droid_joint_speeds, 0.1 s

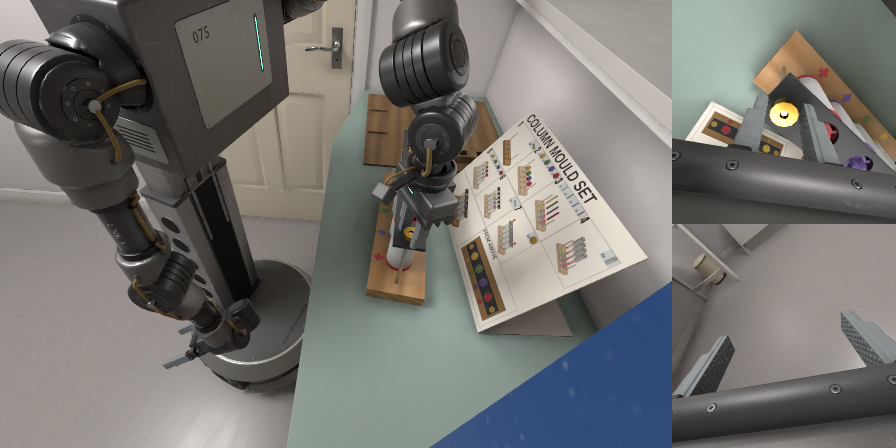R joints -2 6 -22 34 -68 -106 80, 15 -327 587, -71 -60 -37, -47 79 -39, 110. L joints 116 -16 -124 78 -53 33 -129, 516 -75 1055, 0 0 -100, -69 73 0, 33. Torso joints 804. Base. Camera 541 -473 1487, -26 62 -74, 91 42 2

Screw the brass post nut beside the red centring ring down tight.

[0.00, 0.00, -0.01, 0.00, 0.01, 0.01, -0.01, 0.00, -0.23, 0.08, 0.38, -0.14, -0.51, -0.22, 1.82, 0.70, 0.000, 0.000, 0.000, 0.00]
